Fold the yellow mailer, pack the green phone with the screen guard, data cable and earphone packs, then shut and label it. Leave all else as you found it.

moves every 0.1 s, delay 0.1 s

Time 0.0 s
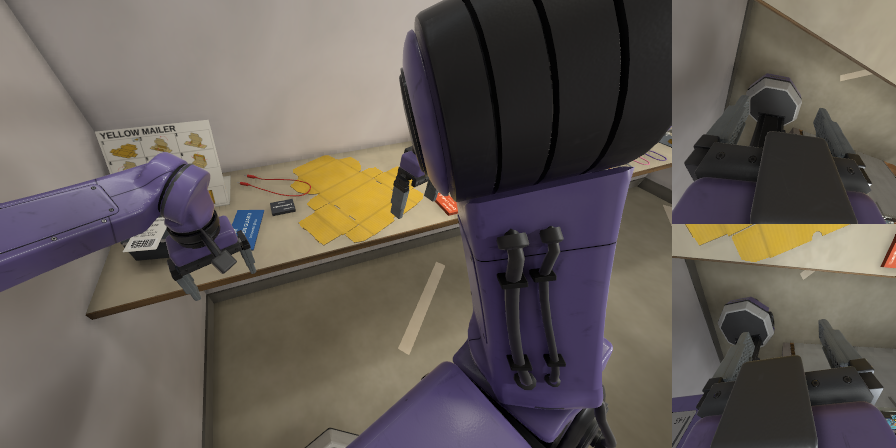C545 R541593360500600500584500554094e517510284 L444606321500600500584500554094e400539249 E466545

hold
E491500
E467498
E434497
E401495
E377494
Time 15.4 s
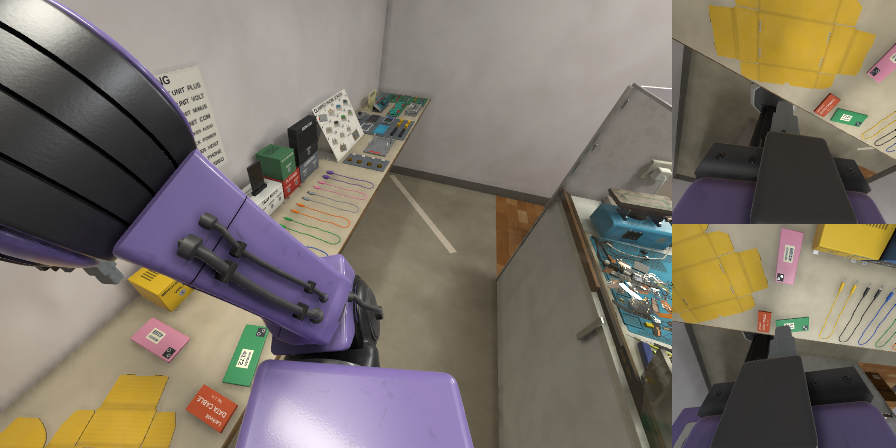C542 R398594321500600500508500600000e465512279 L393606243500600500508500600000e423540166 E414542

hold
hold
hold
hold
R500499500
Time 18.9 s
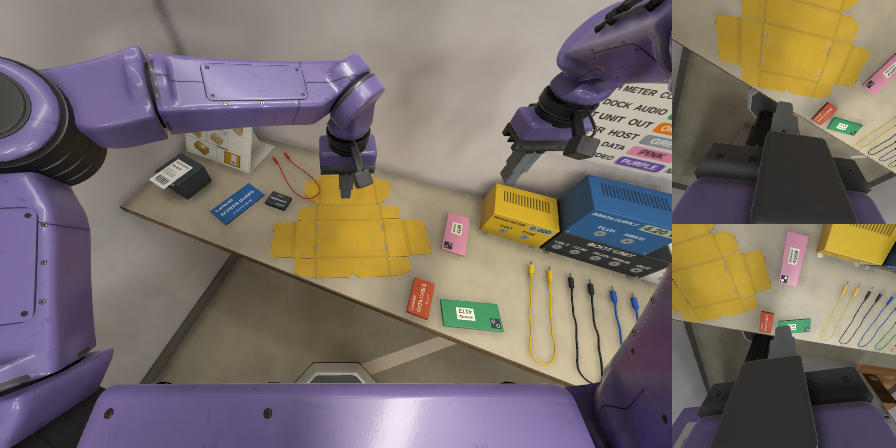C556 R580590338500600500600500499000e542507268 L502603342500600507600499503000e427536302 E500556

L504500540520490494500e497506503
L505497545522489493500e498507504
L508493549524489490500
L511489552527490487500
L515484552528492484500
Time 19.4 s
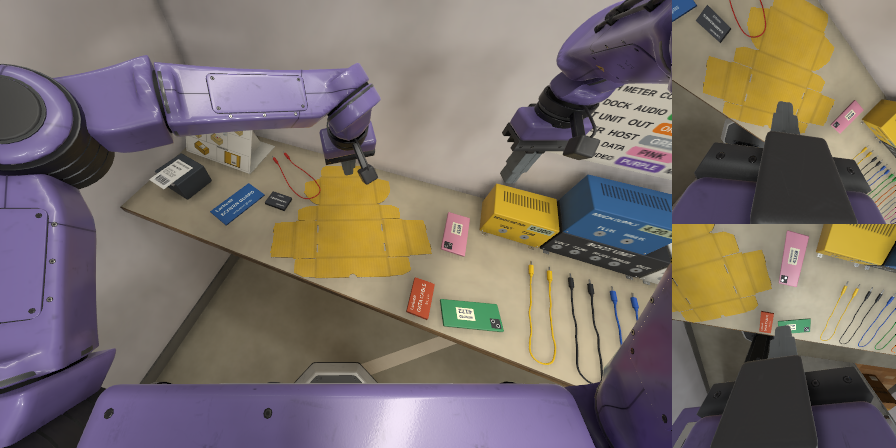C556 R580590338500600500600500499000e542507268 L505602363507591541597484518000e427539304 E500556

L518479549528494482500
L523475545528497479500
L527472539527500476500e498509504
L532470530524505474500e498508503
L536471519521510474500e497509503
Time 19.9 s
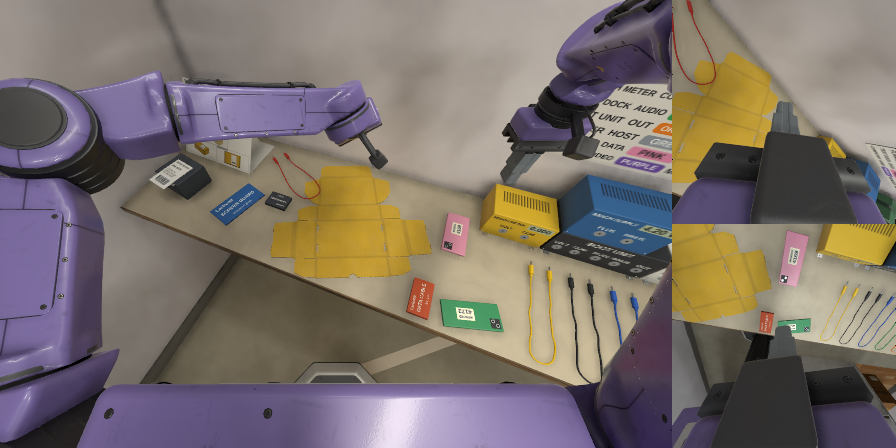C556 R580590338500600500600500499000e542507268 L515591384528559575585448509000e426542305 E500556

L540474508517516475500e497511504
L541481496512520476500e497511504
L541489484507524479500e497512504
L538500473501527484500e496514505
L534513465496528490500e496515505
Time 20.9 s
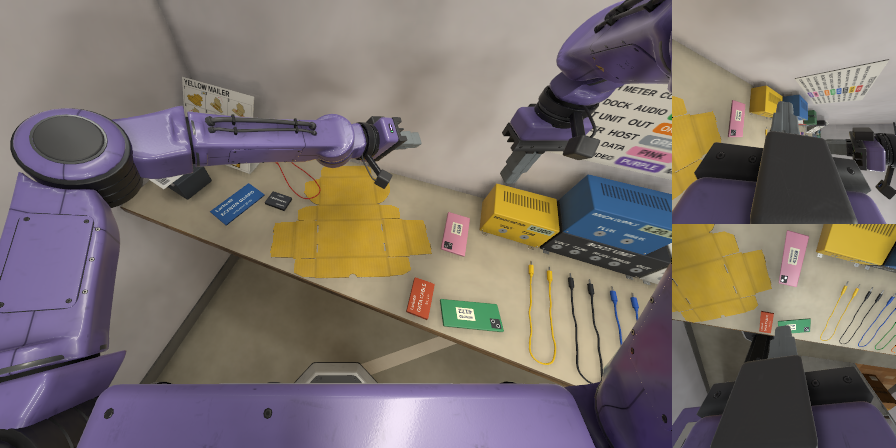C556 R580590338500600500600500499000e542507268 L543597366587536533546417469000e425553309 E500556

L472569478486509526500e498513503
L461569489489504530500e499513503
L451566501493498532500e499513503
L445559513498494532500e498513502
L443549523503491530500e498513502
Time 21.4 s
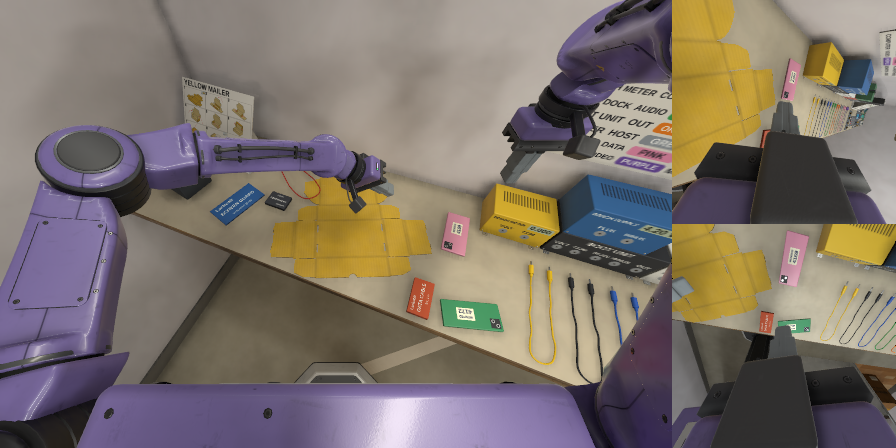C556 R580590338500600500600500499000e542507268 L530625359568571516573436477000e424558310 E500556

L443539530507489528500e498511501
L445529533510488525500e497512501
L449522534512488522500e499510501
L453514534513489519500e499509501
L458509532513490516500e500507501
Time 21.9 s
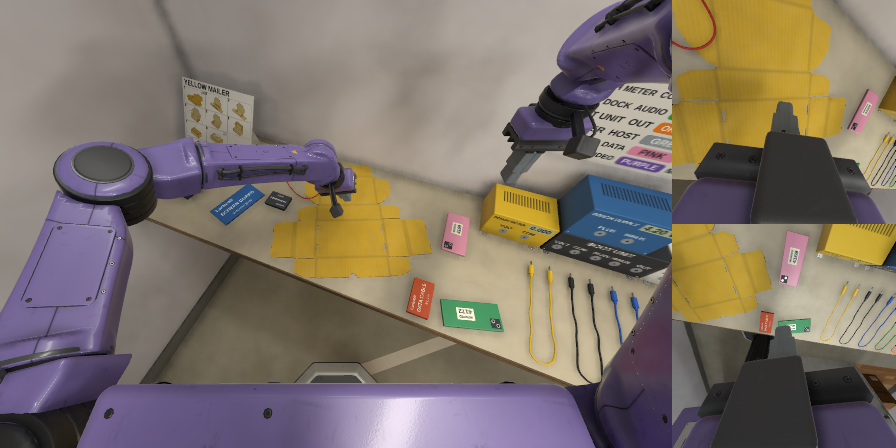C556 R580590338500600500600500499000e542507268 L502643374526589536596477488000e422564311 E500556

L463504529512491513500e498506500
L469501524511492511500e498507500
L474499519510494509500e497507500
L480498515508495507500e498506500
L487499511506496505500
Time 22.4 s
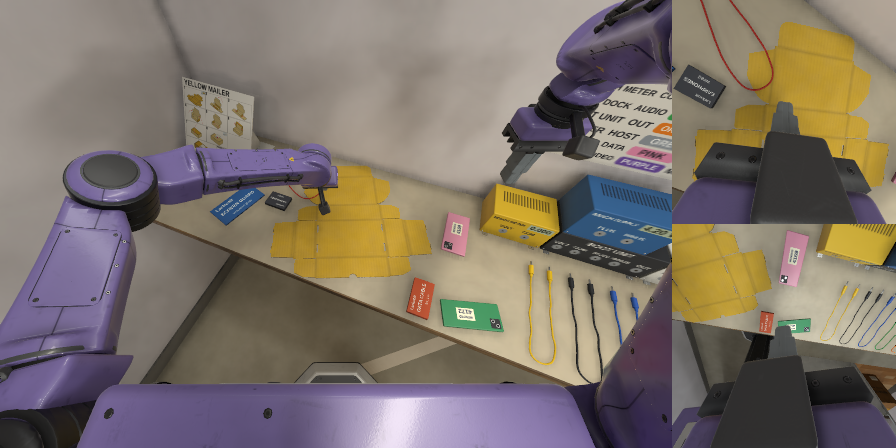C556 R580590338500600500600500499000e542507268 L488645386505585553600495497000e421567311 E500556

L493499506
hold
hold
hold
L500500500
R498505498498500500500
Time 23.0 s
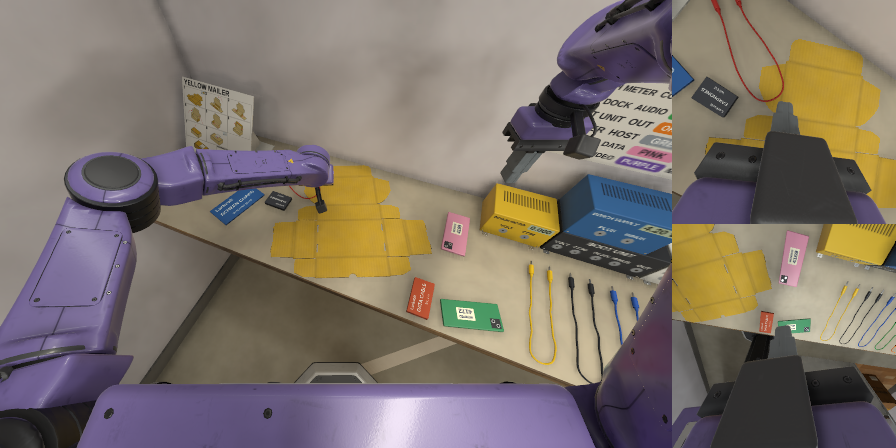C556 R580589338500600500600500499000e542507268 L484644389500582557600500500000e421568311 E500556

R496515494494499501500e506501506
R491529487489498501500e512502512
R486542479483497502500e519505517
R481552471478496502500e525509523
R477558464474493501500e531513529
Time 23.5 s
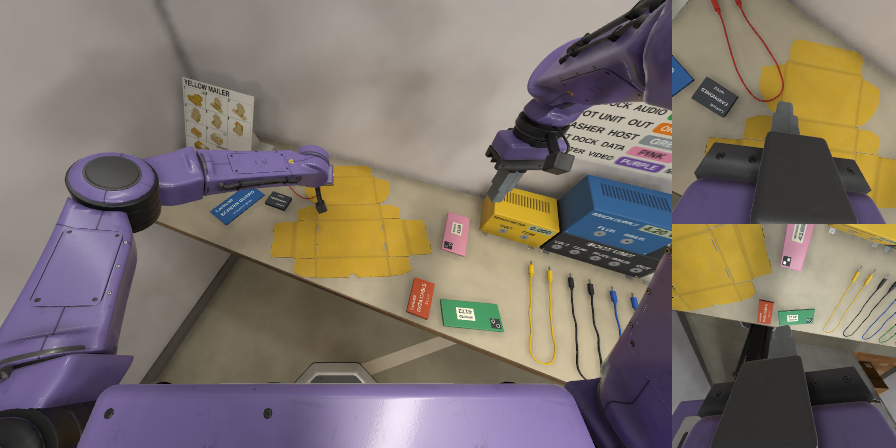C556 R576601332498599484600502501000e546508272 L484645389500582557600500500000e422568311 E500556

R473559458473490501500e537518532
R470558453473488501500e542523534
R468553452476486501500e546530534
R467547456480484501500e550536532
R467541463487483501500e552542528
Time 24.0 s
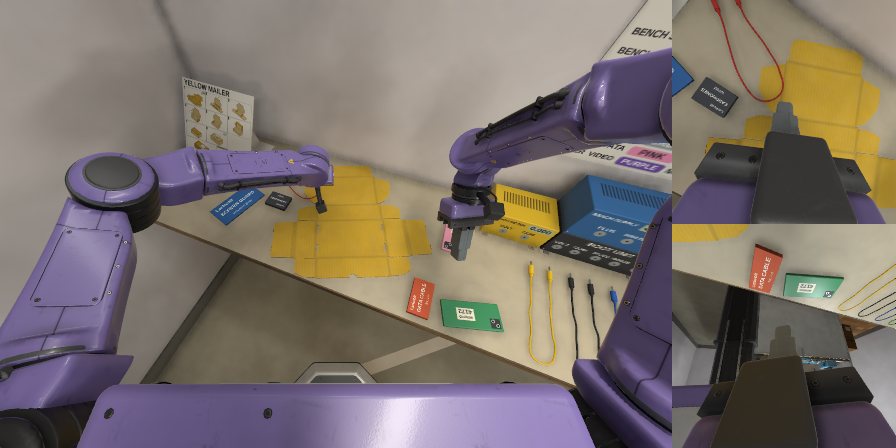C556 R560631310505581442598508520000e568521289 L484645389500582557600500500000e422568311 E500556

R468534474494485502500e554547522
R469528486502488504500e554550515
R471523499509492505500e554552507
R475517512516497505500e552552500
R481511523520504505500e548550493
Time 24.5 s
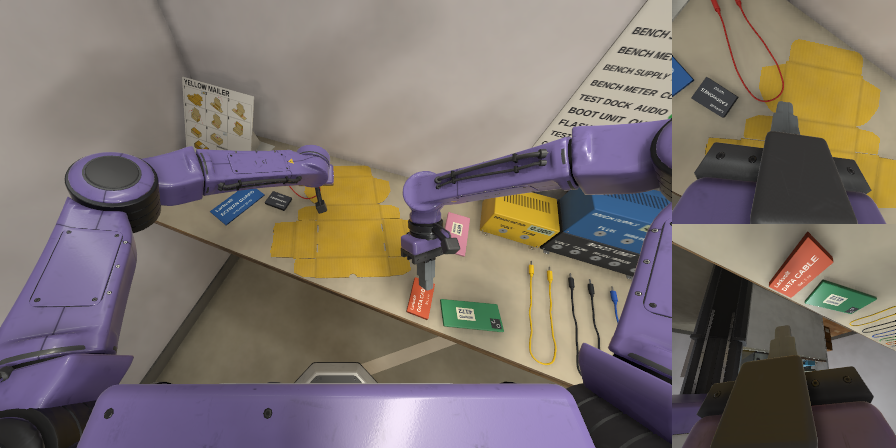C556 R546643305512584447592511538000e592544296 L484645389500582557600500500000e422568311 E500556

R489506533523510504500e545545486
R498501538524514503500e542541480
R507497541525517502500e538536476
R514494541523518501500e531529476
R518492537520518500500e524523478
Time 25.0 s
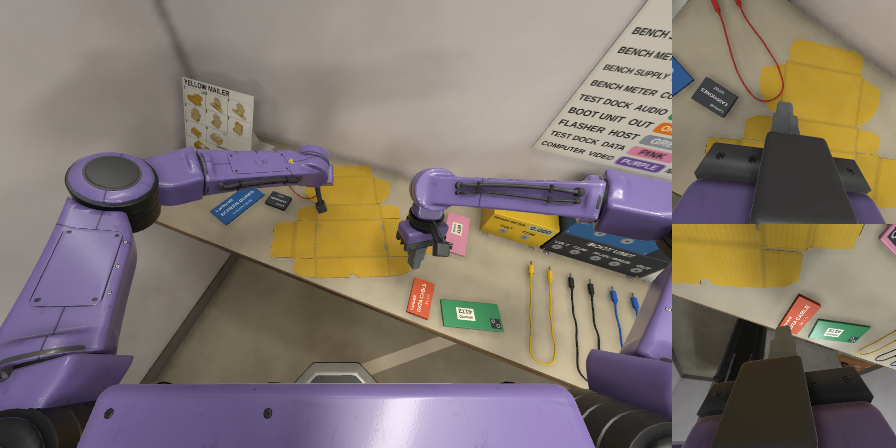C556 R546644322501598480598503520000e610563287 L484645389500582557600500500000e421568311 E500556

R520492531517516500500e519517480
R518492524514513499500e514513484
R513494516509509499500e509508489
R507497508505505499500e504505495
hold
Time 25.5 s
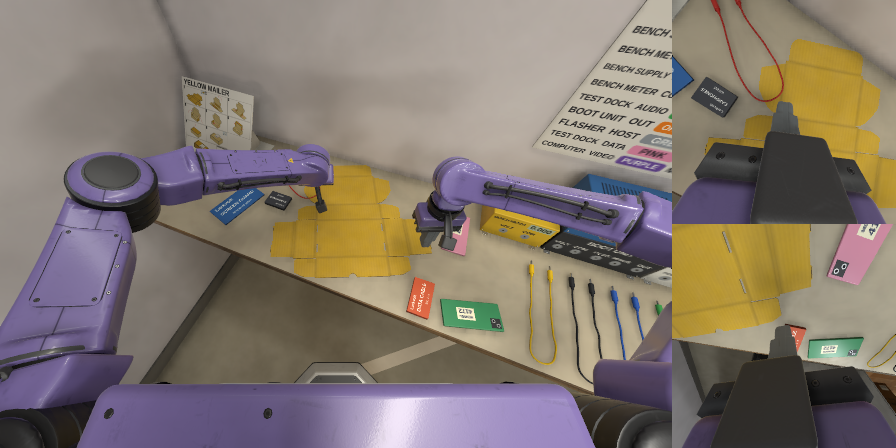C556 R553640332500600499600500501000e616567281 L484644389500582557600500500000e421567311 E500556

hold
hold
R500500500
hold
L500507507500500500526
L499520520
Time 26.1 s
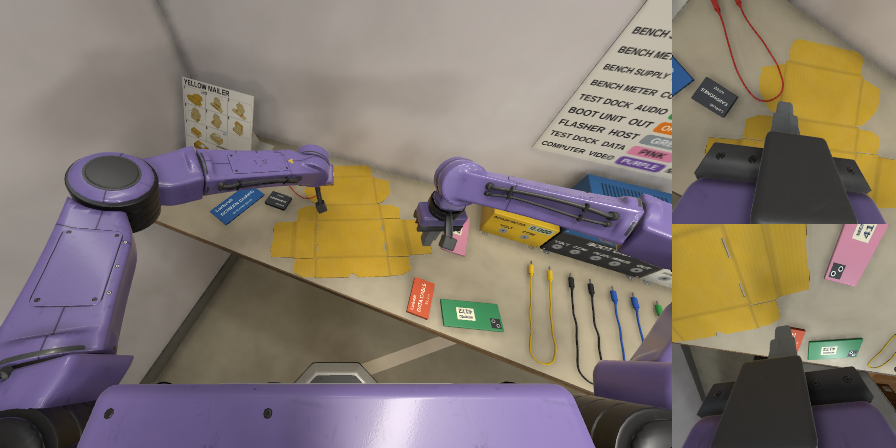C556 R554641332500600500600500500000e617568280 L484644389500582557600500500003e421568311 E500556

L498532531
L499537535
L499537531501500501500
L499534523
L499529515
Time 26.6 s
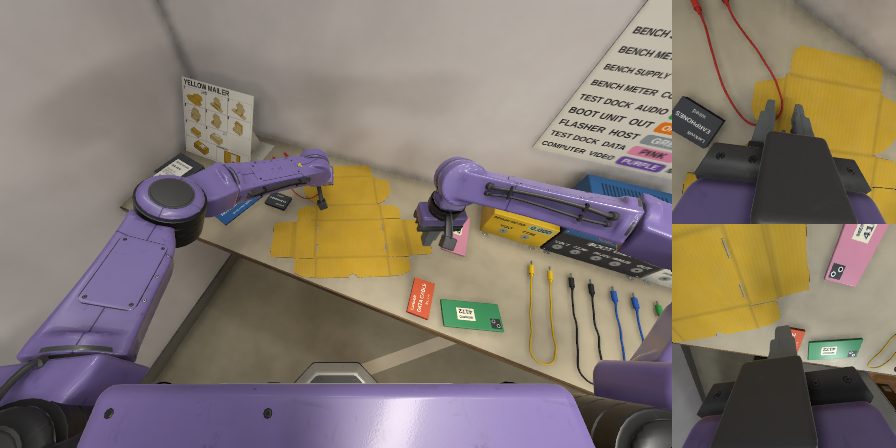C556 R554641332500600500600500500000e617568280 L484661403499582557600501501026e436582311 E500556

L499523509
L500515505
L500508502
hold
hold
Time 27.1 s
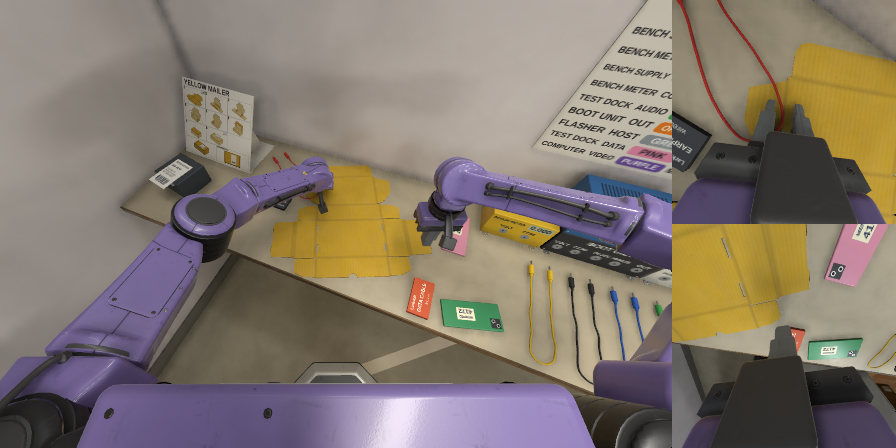C556 R554641333500600500600500500000e617568280 L484668406499582558600501501026e442588310 E500556

hold
hold
L500500500500500500480
hold
hold
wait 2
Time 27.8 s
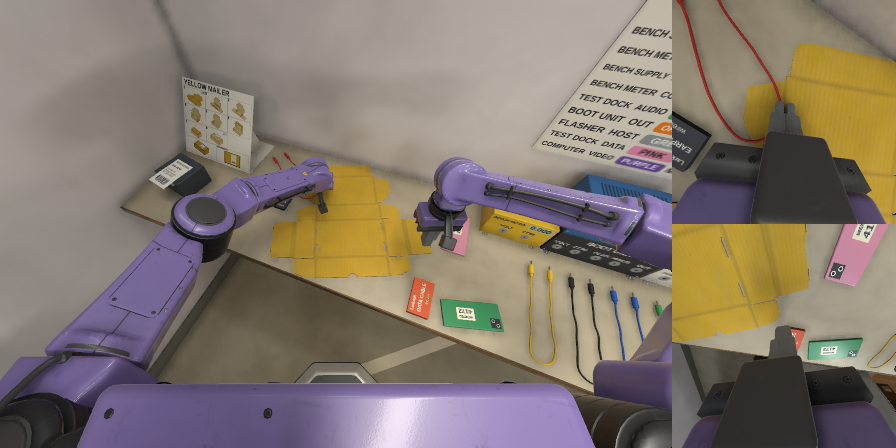C556 R554641332500600500600500500000e617568280 L484668405499582558600501501003e442588310 E500556

hold
L495500500500499500500
L488499499500498500500e487499501
L480498498500496500500
L475499497500495499500
L475500497500495500500
L478501497500496500500
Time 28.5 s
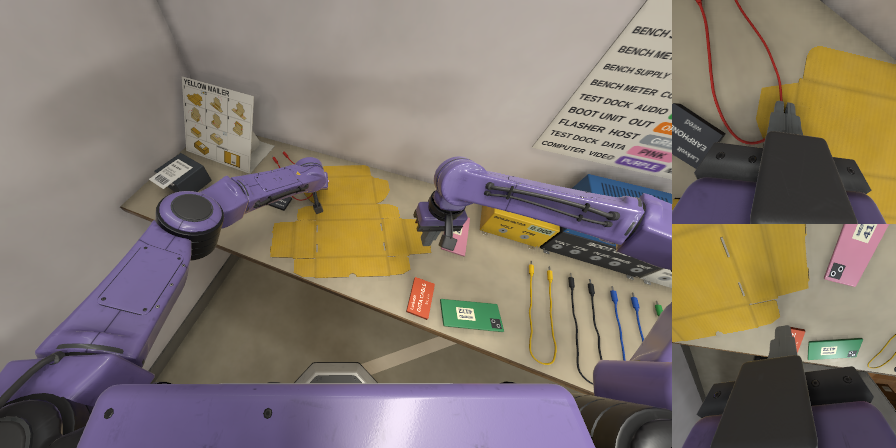C556 R554641332500600500600500500000e617568280 L476667405497582558600500506003e434586311 E500556

L485501498500497500500
hold
L498500500500499500517
L499500500
hold
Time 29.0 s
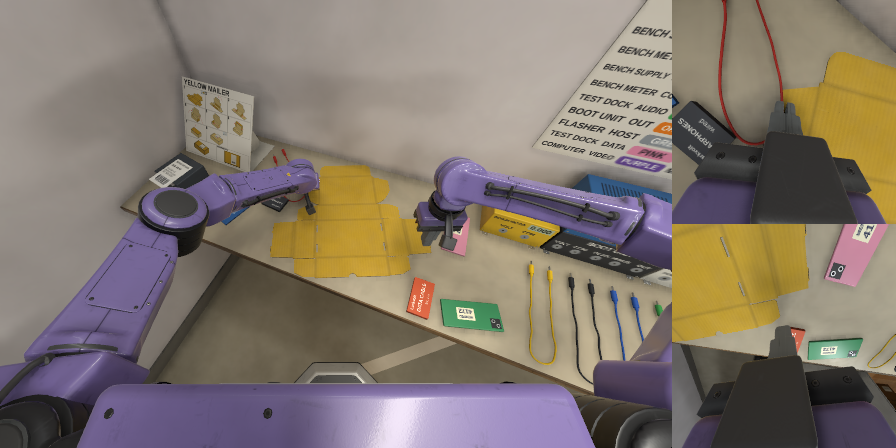C556 R554641332500600500600500500000e617568280 L471668404495582558600500509012e431585311 E500556

hold
L498492492497500500480
L494479478493501501500e473479500
L490471463489501501500e462470499
L489473451486502501500e458471495
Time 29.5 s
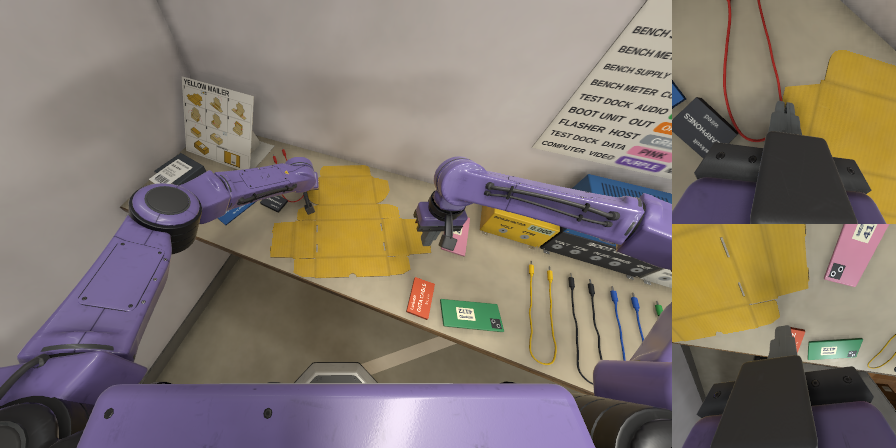C556 R554641332500600500600500500000e617568280 L470665401494584555600501509002e427582311 E500556

R492506499 L489480445485501501500
R479517499 L490488442485501501500
R468528499 L492496441485501501500e473482491
R462532499 L493502440485501501500e476490491
R461533499500499501500 L495506439484501501500e481493492
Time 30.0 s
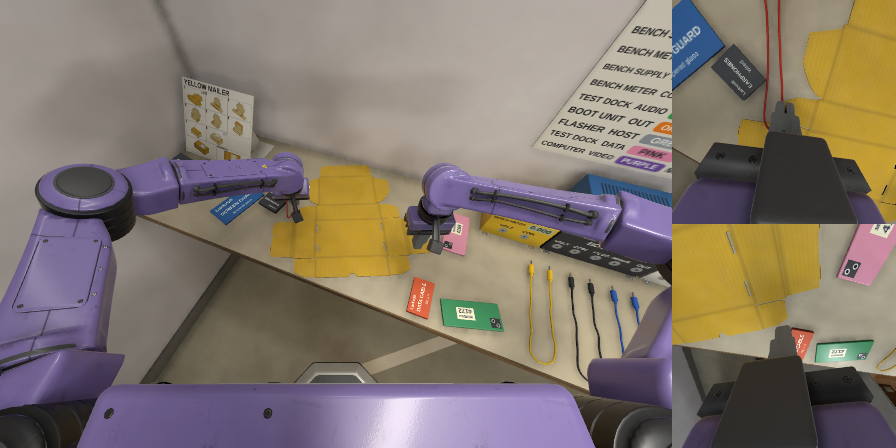C556 R547646332500600500600500500000e613569285 L465656377494593536600504507001e410570308 E500556

R461532499 L496508439485501501500e484496493
R463532499e472519522 L497509439485502502500e488497494
R465530499 L498510439485502502500e488499494
R473523499 L498511441485501501500
R485512500 L498510444486501501500
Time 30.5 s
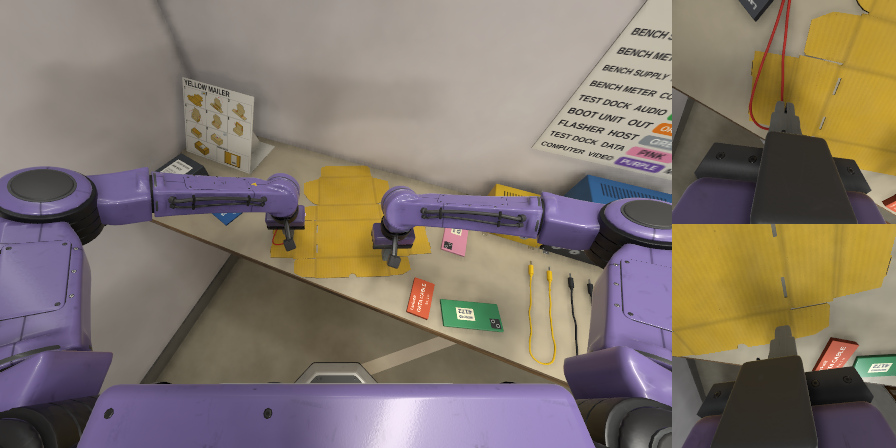C556 R530662332500600499600500501000e600577297 L463660349492599514600508503001e402568304 E500556

L498508456489501501500
L500504474
hold
hold
hold
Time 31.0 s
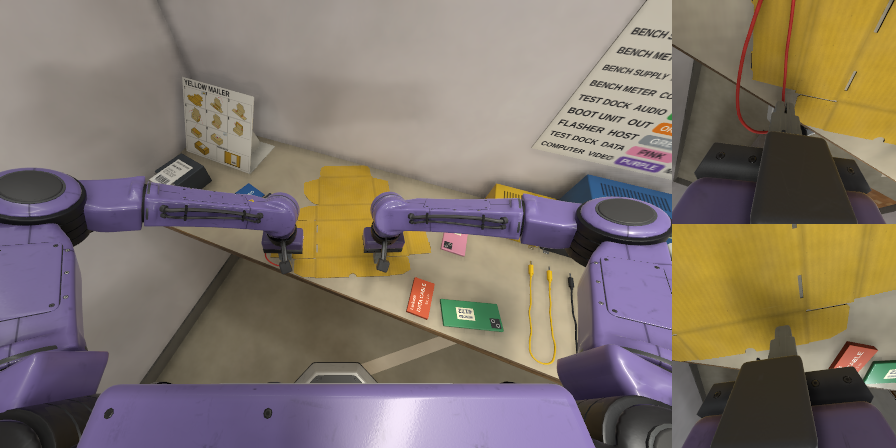C556 R526665332500600500600500501000e597579299 L462663332491600500600509501002e400567303 E500556

hold
hold
hold
hold
hold
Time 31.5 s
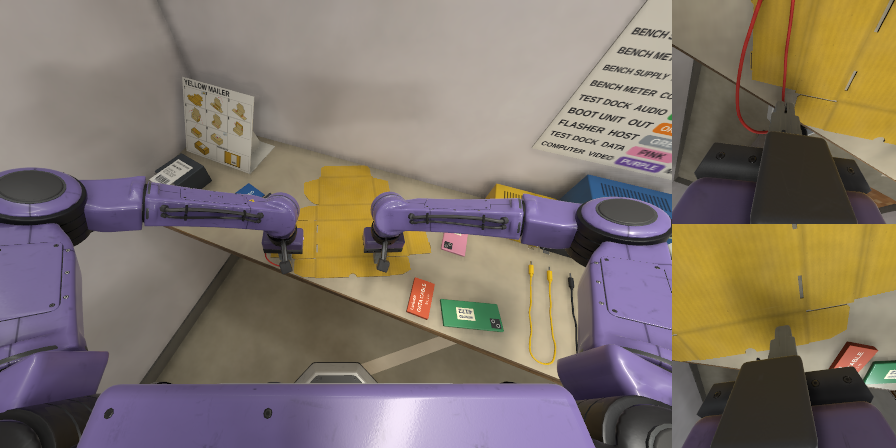C556 R526665332500600500600500501000e597579299 L462663332491600500600509500002e400567303 E500556

R509483499 L513488501500493499500e506498503
R520467499 L527477501501485498500
R530457499 L538473500501481497500
R536460498e531482476 L542478499501480496500
R539464498e531486472 L544488498500480496500e529493511
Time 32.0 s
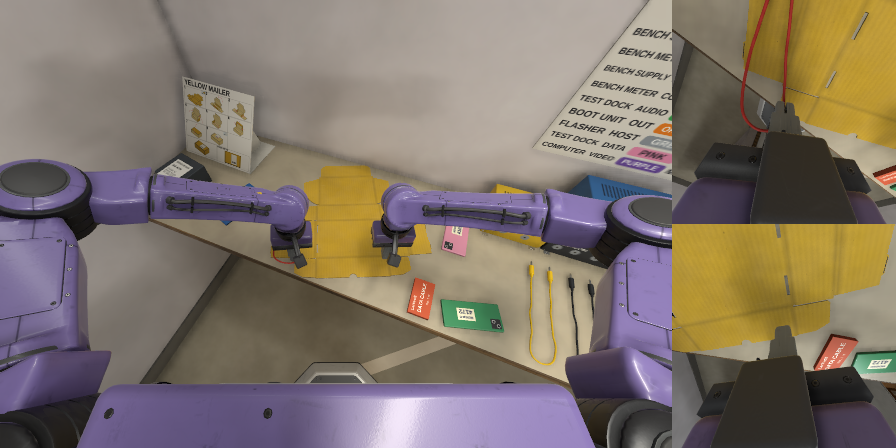C556 R533655332500600500600500501000e603573295 L471657332493600500599507515002e405564305 E500556

R539469499e528489472 L545498498501480496500e531499511
R527480500 L543510496501481496500e533507511
R513491500 L539519496501483497500e533512510
L531527496501487498500e528518508
L522532496501490499500
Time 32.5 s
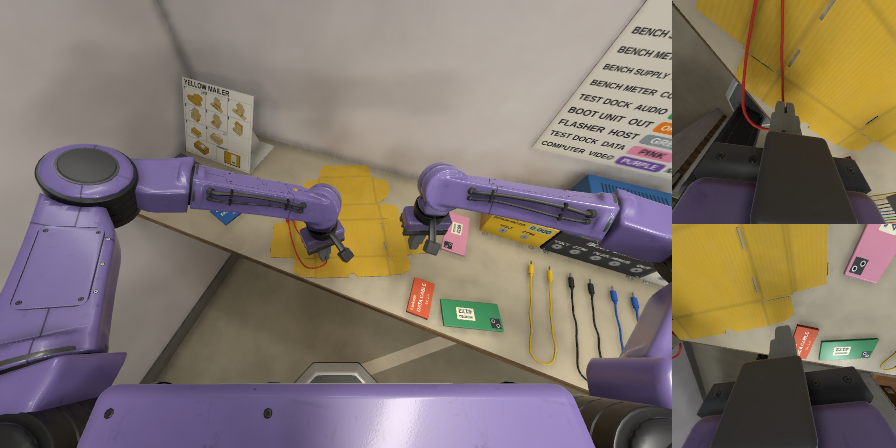C556 R546643331499600500600501501000e613569285 L490657331499600500589501545002e419564310 E500556

L513531497501493499500
L508524497500496499500
L504514498500498499500
L501506499500499500534
hold
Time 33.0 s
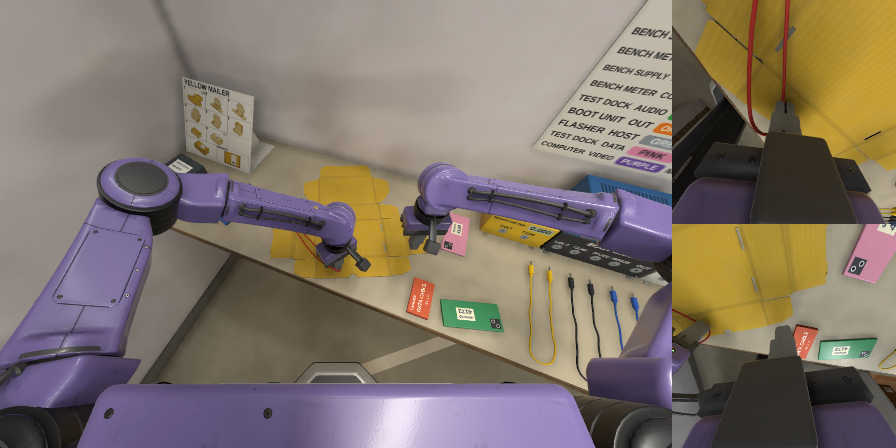C556 R546643331500600500600500501000e613569285 L497669329500600500584500555002e427571312 E500556

L499501500500500500500
L500500500
hold
hold
hold
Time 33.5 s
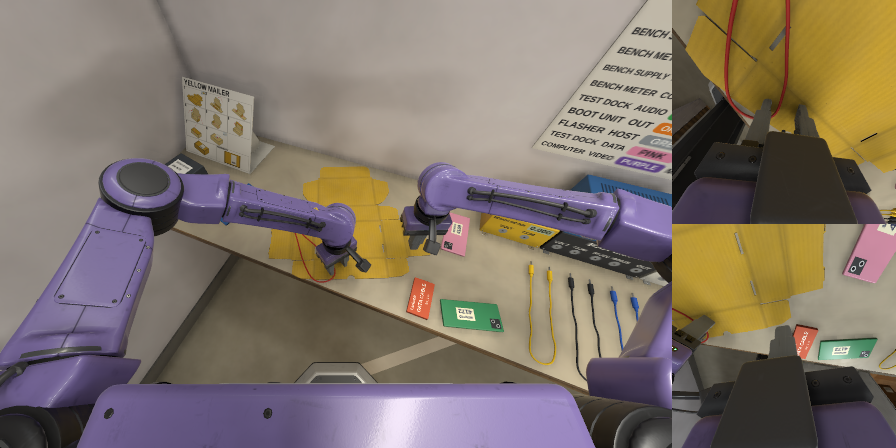C556 R546643331500600500600500501000e613569285 L497670329500600500583500555036e428571312 E500556

hold
L500498500
L500491500
L500480500e495489499
L500467500e492482498
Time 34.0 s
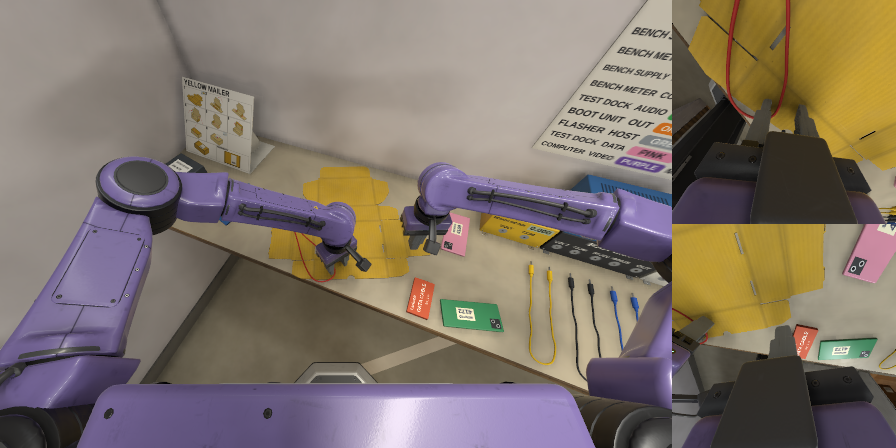C556 R546643331500600500600500501000e613569285 L497667329500600500583500555036e427570312 E500556

L500461500e490478497
L500471500
L500486499
hold
R500500500
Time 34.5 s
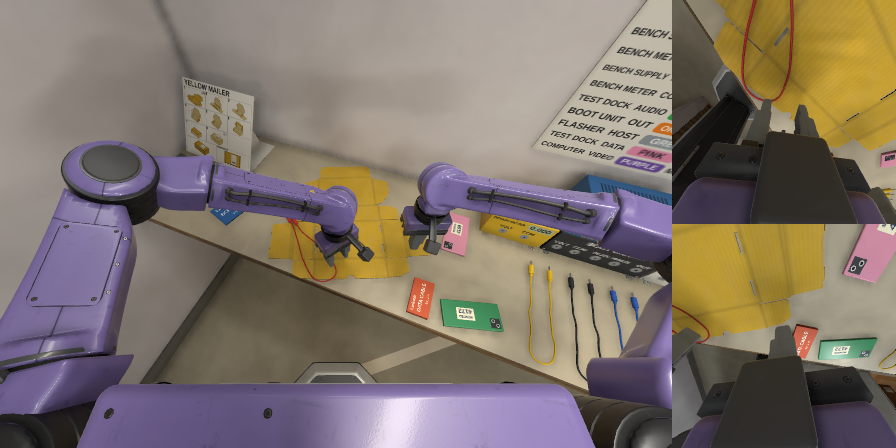C556 R546643331500600500600500501000e613569285 L497655329500600500583500555036e424563311 E500556

hold
B500500499
B502500492
B505500478
B509500462
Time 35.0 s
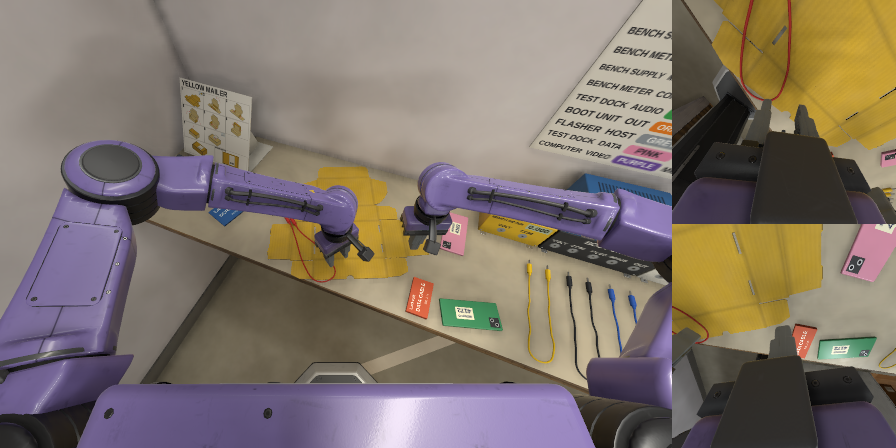C556 R546643332500600500600500501000e613569286 L498655329500600500583500555036e424563311 E500556

R503501501 L502501501 B512499448
B514499438
L502500500 B515499433
B515499431
B515499431
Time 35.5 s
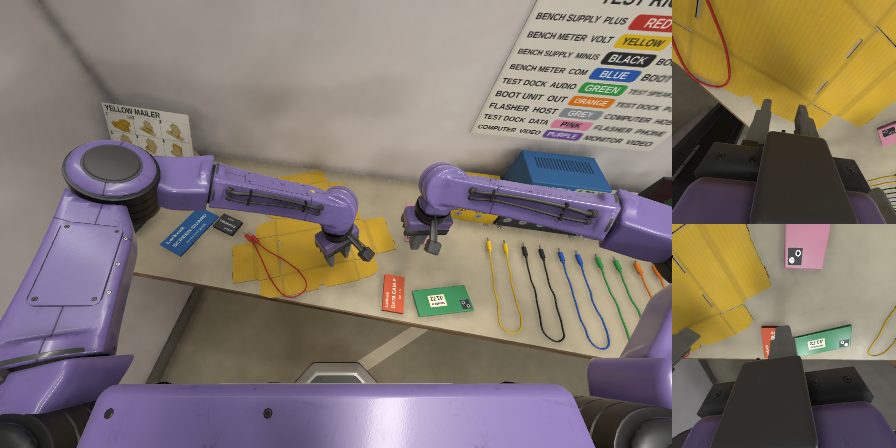C556 R547643331500600500600500501000e613569284 L498655329500600500583500555036e425563311 E500556

B514499437
R500500499 B513499446
B510499458
L499500500 B506500472
R498499499 B503500488
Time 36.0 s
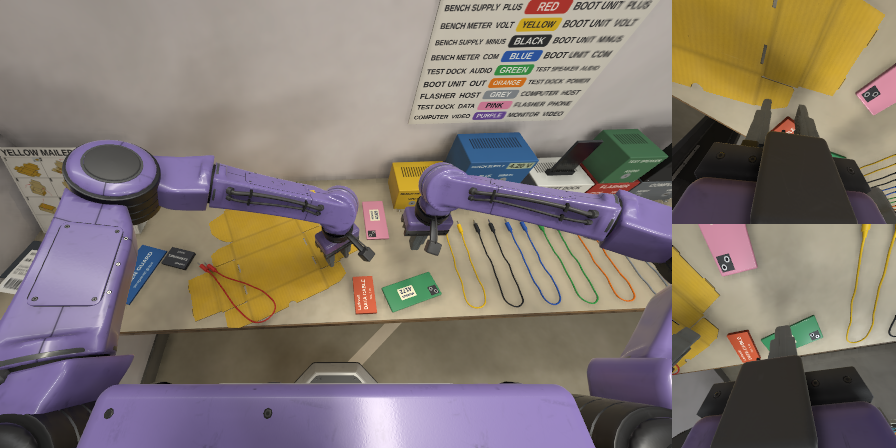C556 R546643331499600500600501501000e613569284 L497655329499600500583501555036e424563310 E500556

R497499499 L497499499
hold
L499500500
hold
hold
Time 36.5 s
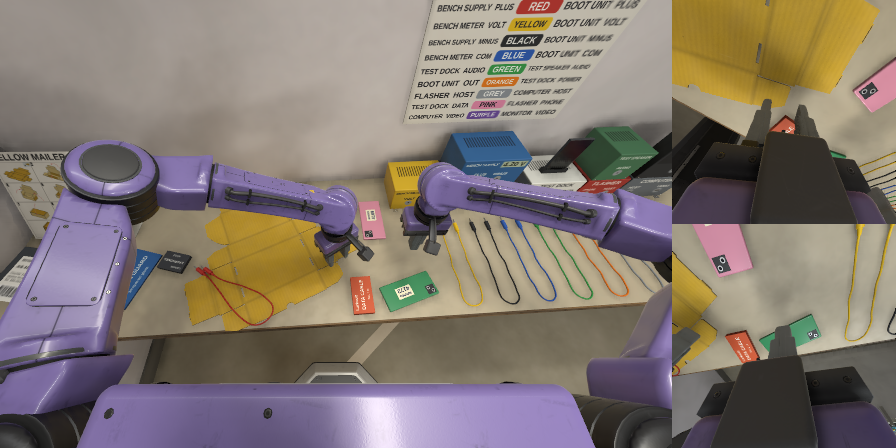C556 R546643331500600500600500501000e614569285 L497655329500600500583500555036e425563311 E500556

hold
R500499500
hold
hold
R500500500
hold
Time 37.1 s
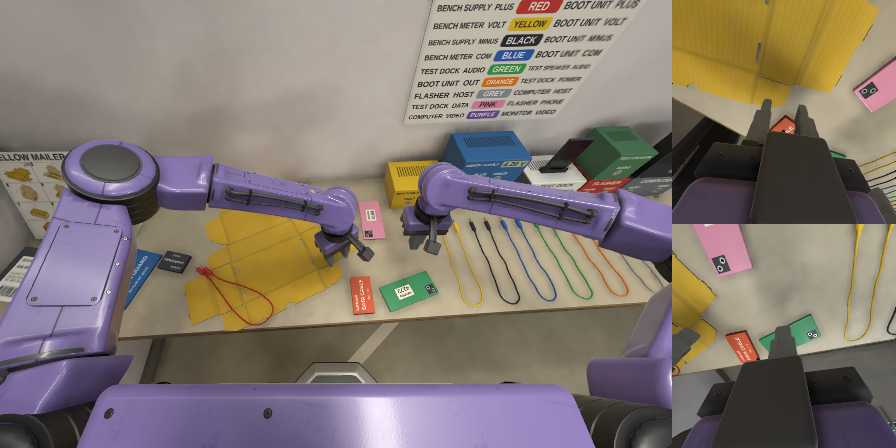C556 R546643331500600500600500501000e613569285 L497655329500600500583500555036e425563311 E500556

L489499499501499501506
L467498498503496503500e476490494
L446497498504494504500e462485489
L436496497505493505500e454483484
L434496497505493505500e455485481
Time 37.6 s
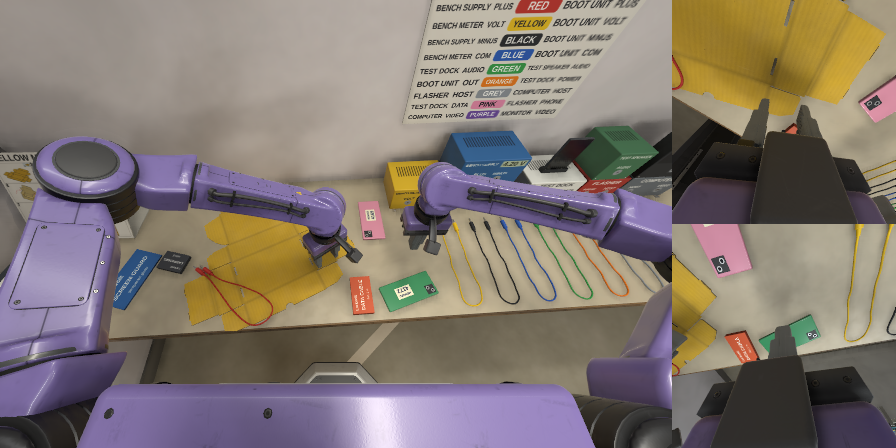C556 R546643331499600500600501501000e613569285 L484655329496600504580501559042e412558307 E500556

L434496497505493506500e456487478
L435496497505493506500e457489475
L434496496505493507500e458491472
L434496496505492506500e459494469
L434496497505492506500e458497465
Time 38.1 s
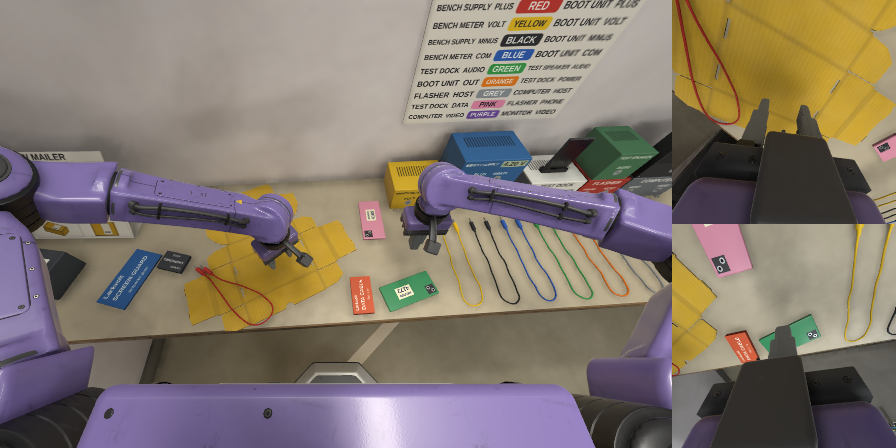C556 R546643331499600500600501501000e613569284 L457653328488599511574501567042e396554298 E500556

L434497497505492506500e459503462
L434500498506493507500e463507461
L434504499506493507500e466511460
L434509500505493507500e469515460
L437512501505492506500
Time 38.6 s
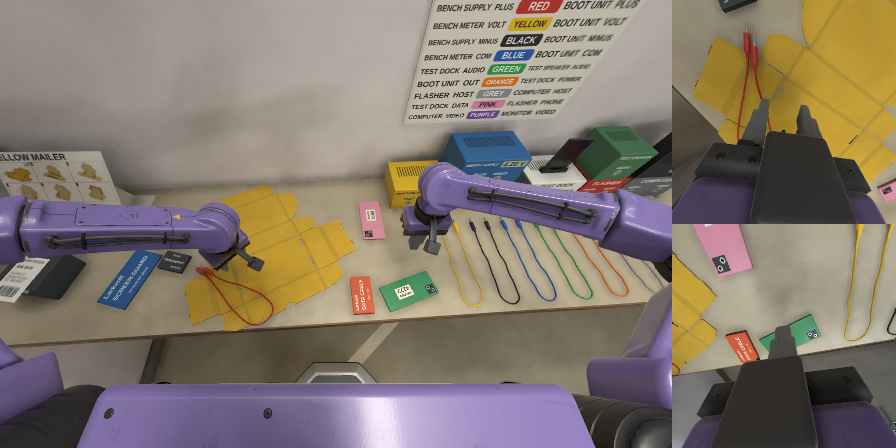C556 R546643331500600500600500501000e613569285 L426652327478596518565500576042e377556281 E500556

L444513501505493506500
L458511501504495505500
L477506500
R501500500 L491502500
hold
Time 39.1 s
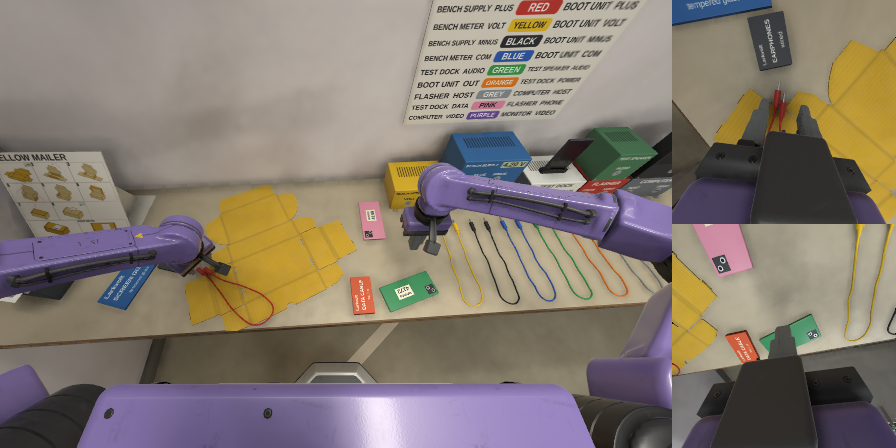C556 R546643331500600500600500501000e614569285 L404658327470593522558500582042e368563267 E500556

hold
hold
L496511501
L494522502
L494526503
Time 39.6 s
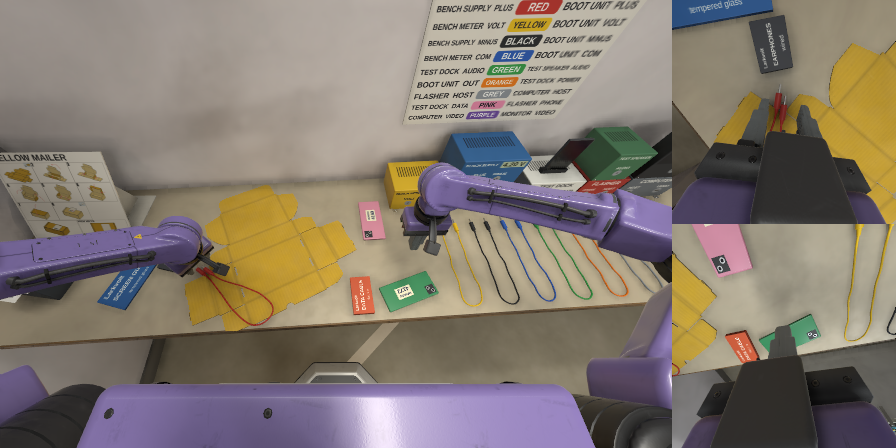C556 R546643331500600500600500501000e613569285 L403659328469593522558500582042e368563267 E500556

L495521503
L497515501
L498511500
L500507500
L500503500
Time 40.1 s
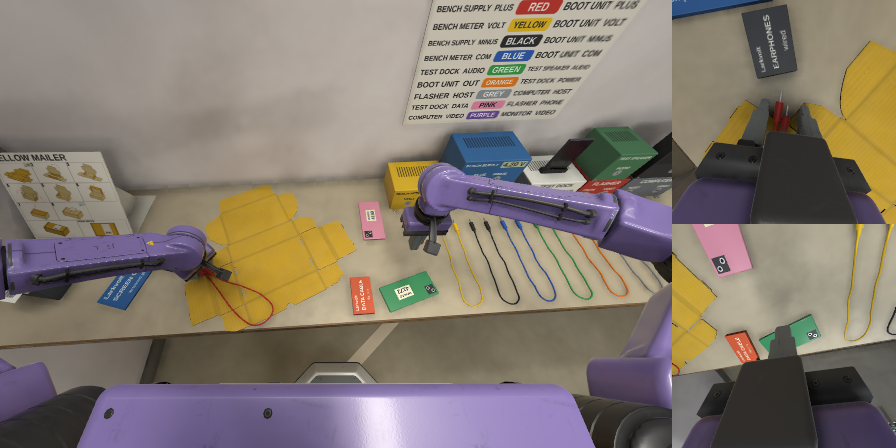C556 R546643331500600500600500501000e613569285 L401668328469593522558500582042e370564272 E500556

hold
hold
hold
L500500500500500500478
hold
hold
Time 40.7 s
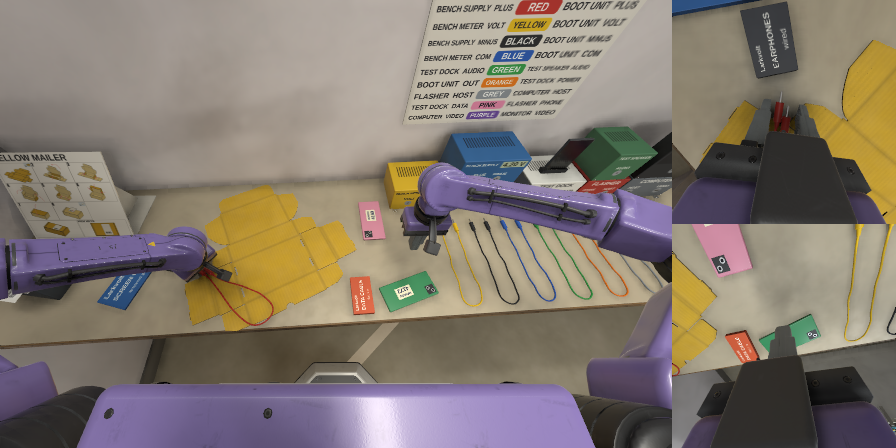C556 R546643331500600500600500501000e613569285 L401669328469593522558500582023e370564273 E500556

hold
hold
hold
L500497503500502500507e499501498
L500491509501505501500e498501496
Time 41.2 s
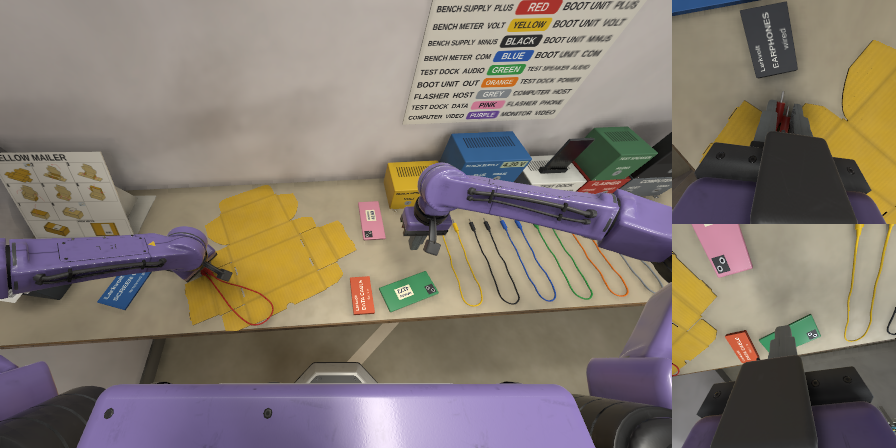C556 R546643331500600500600500501000e613569285 L401669329469593522558500582022e370564273 E500556

L500489520502509502500
L502490531502514502500
L501494540503517503500
L500497545503517503500
L494500546504512504500
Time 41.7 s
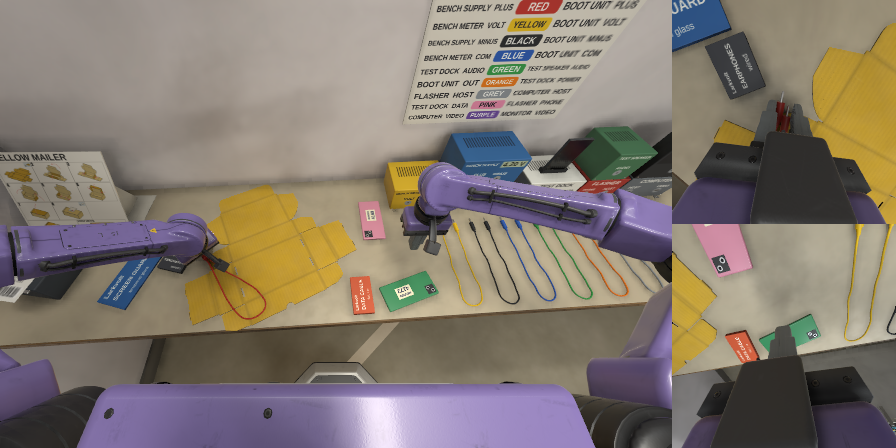C556 R546643331500600500600500501000e613569285 L401665341471591530572500569022e372563276 E500556

L486501546505502504500
L478501543505495504500e514504520
L472501539505491503500
L466501535504491503500
L462501532503492503500
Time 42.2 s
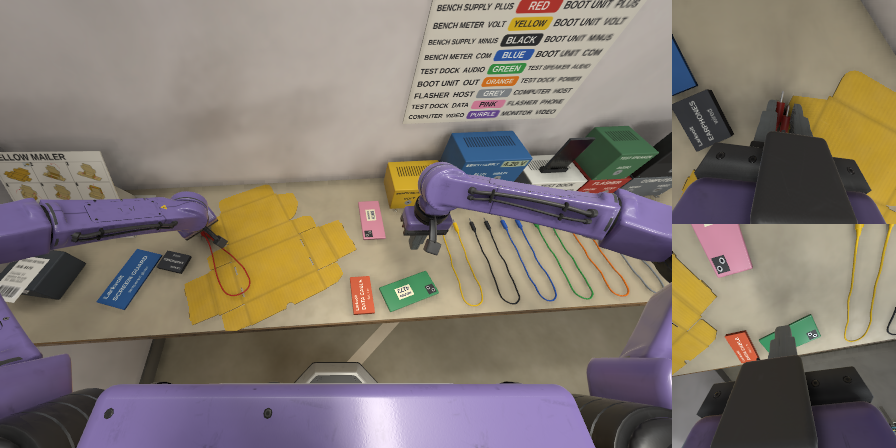C556 R546643331500600500600500501000e613569284 L393665361466587535572500570022e379563286 E500556

L460500530502492502500
L460501528502492502500
L462500526502493502500
L466500523502494502500
L475500517502496501500e506512508
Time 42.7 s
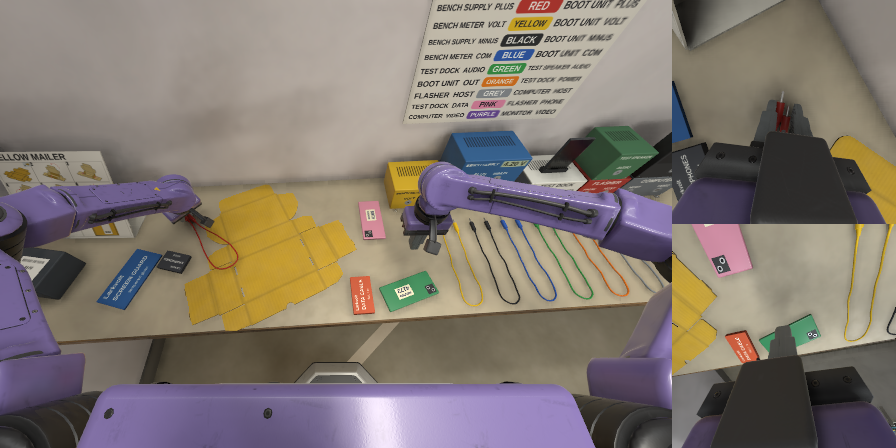C556 R546643331500600500600500501000e613569284 L374666376458585533562500578022e385568293 E500556

L486500509501497501500e503509504
hold
hold
hold
hold
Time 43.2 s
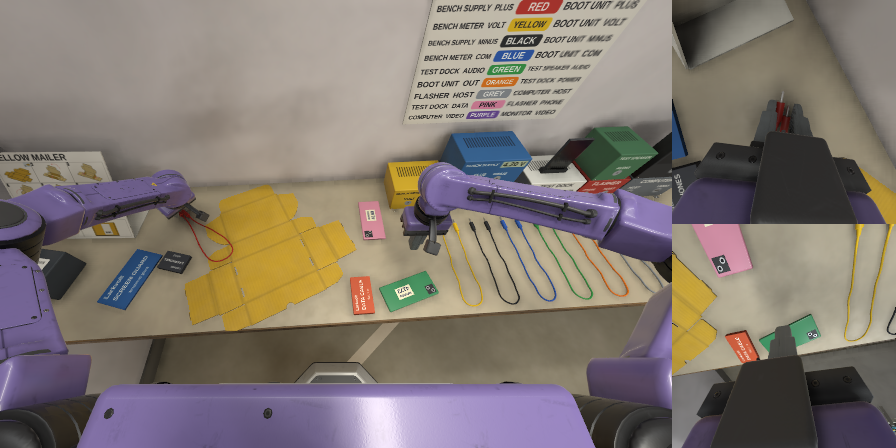C556 R546643331500600500600500501000e613569285 L370666378456584533560500580022e386570294 E500556

hold
hold
hold
hold
hold
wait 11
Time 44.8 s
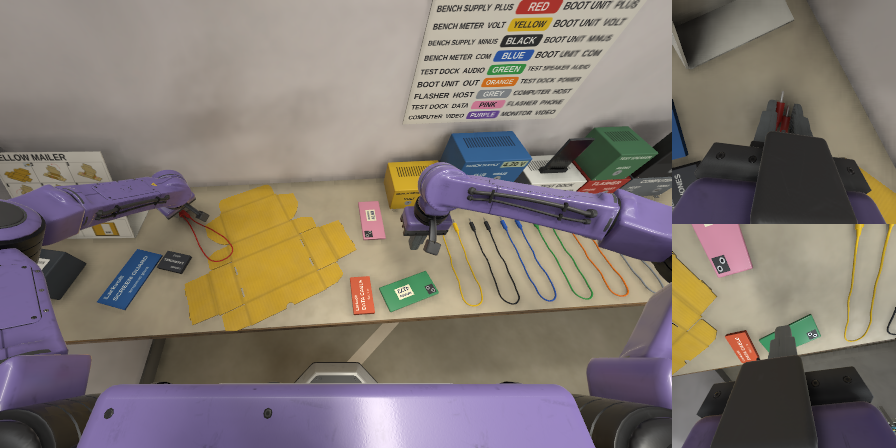C556 R546643331500600500600500501000e613569285 L370666378456584533560500580022e386570294 E500556

hold
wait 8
L489500506
L477501513501499501500
L469502517501497502500
L469502517502497502500
